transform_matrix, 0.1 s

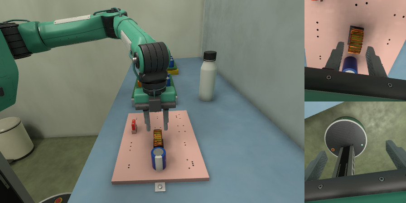R 381 -199 283, 0 0 -100, 0 -100 0, 110. L 649 88 77, 0 0 -100, 99 17 0, 42. Base. Camera 730 -316 380, -19 86 -47, 98 18 -7
right matrix: 1.000 0.000 -0.002 0.381 0.000 -1.000 0.001 -0.199 -0.002 -0.001 -1.000 0.283; gripper: 0.110
left matrix: -0.172 0.985 0.003 0.649 0.985 0.172 -0.001 0.088 -0.001 0.002 -1.000 0.077; gripper: 0.042
base: 0.000 0.000 0.000

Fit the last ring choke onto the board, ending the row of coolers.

right matrix: 1.000 0.000 -0.001 0.381 0.000 -1.000 0.000 -0.199 -0.001 0.000 -1.000 0.283
left matrix: -0.172 0.985 0.002 0.650 0.985 0.172 -0.002 0.087 -0.002 0.002 -1.000 0.056
